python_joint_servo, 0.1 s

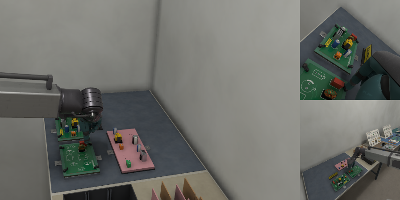R joints -8 80 185 38 -73 -85, 696 206 74, 1 0 -100, 12 99 0, 5, tips 15 30 122, 15 65 123, 6 36 86, -8 32 78, -18 32 70. Torso joints 693. Base. Camera 565 -830 758, 29 84 -45, 95 -29 8
arm.servo_j([-0.141, 1.390, 0.185, 0.660, -1.268, -1.479])
arm.gripper.move(0.005)
arm.move_thumb(0.015, 0.030, 0.122)
arm.move_index(0.015, 0.065, 0.123)
arm.move_middle(0.006, 0.036, 0.086)
arm.move_ring(-0.008, 0.032, 0.078)
arm.move_little(-0.018, 0.032, 0.070)
torso.move(0.693)
base.move(0.000, 0.000, 0.000)

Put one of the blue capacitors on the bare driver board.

arm.servo_j([-0.128, 1.401, 0.208, 0.627, -1.139, -1.277])
arm.gripper.move(0.009)
arm.move_thumb(0.015, 0.028, 0.122)
arm.move_index(0.015, 0.067, 0.123)
arm.move_little(-0.018, 0.033, 0.071)
